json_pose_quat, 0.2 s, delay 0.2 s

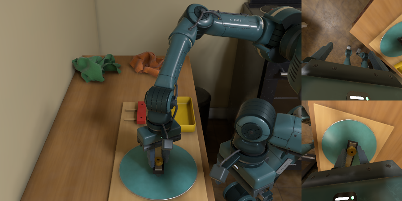R 564 -93 89, 1 -1 -100, 100 -1 1, 33. L 514 174 193, 0 0 -100, 0 -100 0, 110. Base. Camera 874 495 752, -36 -74 -57, -90 44 -1
{"right": {"position": [0.564, -0.093, 0.089], "rotation": [0.005, 0.712, 0.702, 0.001], "gripper": 0.033}, "left": {"position": [0.514, 0.174, 0.193], "rotation": [0.000, 1.000, 0.000, 0.000], "gripper": 0.110}, "base": [0.000, 0.000, 0.000]}

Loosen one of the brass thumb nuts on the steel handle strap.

{"right": {"position": [0.564, -0.094, 0.089], "rotation": [0.005, 0.782, 0.623, 0.001], "gripper": 0.020}}
